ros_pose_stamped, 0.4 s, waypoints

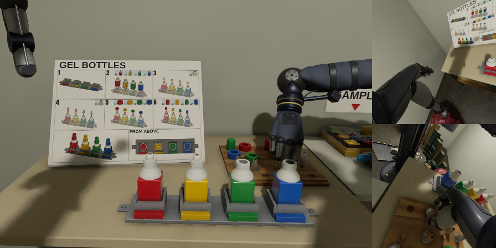R 425 -330 35, 0 0 -100, -41 91 0, 15, tips 15 26 124, 15 67 126, 7 44 74, -10 40 66, -22 39 59. L 523 227 323, 0 0 -100, -100 0 0, 96, tips 15 12 123, 21 -106 124, 4 -106 125, -13 -107 122, -28 -104 102. Base. Camera 201 323 351, 62 -72 -31, -75 -66 2
right_pose: {position: {x: 0.4255, y: -0.3299, z: 0.0345}, orientation: {x: 0.208, y: -0.978, z: -0.001, w: 0.001}}
right_gripper: {position: 0.0146}
right_thumb: {thumb_x: 0.0151, thumb_y: 0.0259, thumb_z: 0.1245}
right_index: {index_x: 0.0152, index_y: 0.0671, index_z: 0.1255}
right_middle: {middle_x: 0.0066, middle_y: 0.0439, middle_z: 0.0742}
right_ring: {ring_x: -0.0097, ring_y: 0.0400, ring_z: 0.0657}
right_little: {little_x: -0.0217, little_y: 0.0390, little_z: 0.0592}
left_pose: {position: {x: 0.5231, y: 0.2265, z: 0.3230}, orientation: {x: 0.707, y: -0.707, z: 0.000, w: 0.000}}
left_gripper: {position: 0.0960}
left_thumb: {thumb_x: 0.0151, thumb_y: 0.0120, thumb_z: 0.1231}
left_index: {index_x: 0.0211, index_y: -0.1057, index_z: 0.1242}
left_middle: {middle_x: 0.0040, middle_y: -0.1062, middle_z: 0.1253}
left_ring: {ring_x: -0.0125, ring_y: -0.1069, ring_z: 0.1215}
left_little: {little_x: -0.0281, little_y: -0.1044, little_z: 0.1022}
base: {forward: 0.0000, left: 0.0000, turn_left: 0.000}

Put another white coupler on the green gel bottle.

right_pose: {position: {x: 0.4255, y: -0.3298, z: 0.0348}, orientation: {x: 0.208, y: -0.978, z: -0.001, w: 0.000}}
right_gripper: {position: 0.0059}
right_thumb: {thumb_x: 0.0151, thumb_y: 0.0318, thumb_z: 0.1245}
right_index: {index_x: 0.0152, index_y: 0.0602, index_z: 0.1256}
right_ring: {ring_x: -0.0097, ring_y: 0.0400, ring_z: 0.0658}
right_little: {little_x: -0.0215, little_y: 0.0389, little_z: 0.0592}
left_pose: {position: {x: 0.5221, y: 0.2275, z: 0.3229}, orientation: {x: 0.707, y: -0.707, z: 0.000, w: 0.000}}
base: {forward: 0.0000, left: 0.0000, turn_left: 0.001}
